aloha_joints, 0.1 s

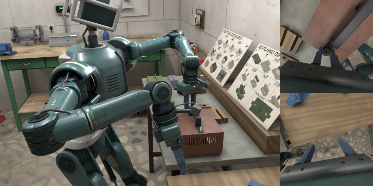R joints 94 75 -84 119 -102 89 23, 443 -354 1053, 33 -10 -94, 31 -93 21, 80. L joints 102 40 -103 113 -84 82 26, 409 139 989, -1 1 -100, -71 -70 0, 25. Torso joints 419. Base. Camera 534 -976 1524, -28 88 -38, 96 29 -4
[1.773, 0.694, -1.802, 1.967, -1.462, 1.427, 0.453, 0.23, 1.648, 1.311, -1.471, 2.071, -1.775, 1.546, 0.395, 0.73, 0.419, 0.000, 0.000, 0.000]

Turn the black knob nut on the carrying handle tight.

[1.746, 0.702, -1.770, 1.966, -1.474, 1.440, -0.063, 0.17, 1.648, 1.311, -1.471, 2.069, -1.775, 1.545, 0.394, 0.73, 0.419, 0.000, 0.000, 0.000]
